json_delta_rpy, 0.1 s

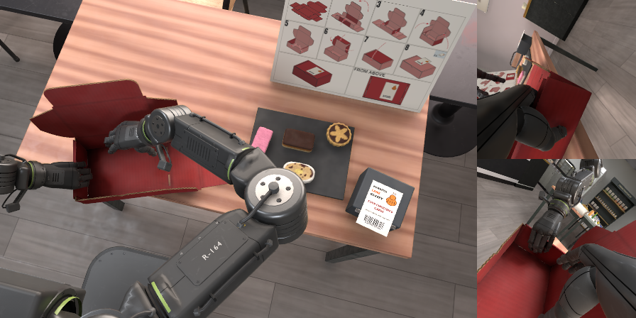R 425 -42 919, -2 14 -99, -17 98 14, 81, tips 13 -10 103, 18 90 104, 3 89 105, -10 90 103, -24 87 86. L 348 97 831, 34 1 -94, -10 99 -3, 3, tips 13 -35 103, 17 -52 104, 2 -49 104, -10 -47 100, -23 -47 91. Base. Camera 194 -362 1812, 29 8 -95, 23 -97 -1

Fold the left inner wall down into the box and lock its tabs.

{"right": {"position": {"x": -0.5, "y": 4.5, "z": 0.5}, "rotation": {"roll": 0.0, "pitch": 0.0, "yaw": -1.3}}, "left": {"position": {"x": 1.5, "y": 0.2, "z": -0.1}, "rotation": {"roll": 0.1, "pitch": 0.0, "yaw": -0.8}, "grip": 0.00, "thumb": {"thumb_x": -0.5, "thumb_y": 3.7, "thumb_z": 2.0}, "index": {"index_x": -0.2, "index_y": -2.1, "index_z": 1.1}, "middle": {"middle_x": 0.0, "middle_y": -1.4, "middle_z": 1.0}}}
